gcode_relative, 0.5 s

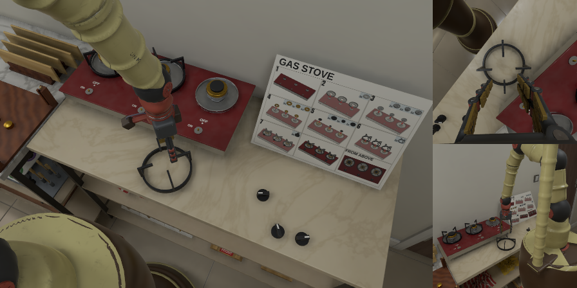R 476 -21 989, 0 1 -100, 73 69 1, 62. Base. Camera 111 -328 1790, 46 20 -87, 38 -92 -1

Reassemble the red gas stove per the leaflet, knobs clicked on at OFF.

G91 G1 X-47.3 Y-25.6 Z-15.3 A-0.3 B-0.2 C0.0 S62.1
